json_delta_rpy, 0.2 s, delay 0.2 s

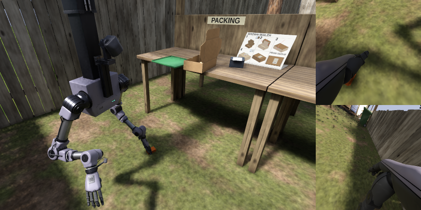R 361 -410 429, 7 0 -100, 74 -67 5, 96, tips 15 -12 123, 26 105 124, 5 106 125, -16 106 122, -40 102 103. L 143 255 105, -35 -43 -83, -79 -34 51, 28, tips 55 -104 75, 30 -140 101, 5 -153 102, -20 -144 98, -44 -123 85. Base. Camera 976 -760 1332, -46 75 -48, 86 51 -3

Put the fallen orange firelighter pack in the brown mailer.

{"left": {"position": {"x": 1.0, "y": 15.3, "z": -5.6}, "rotation": {"roll": 2.1, "pitch": -5.0, "yaw": -9.6}}}
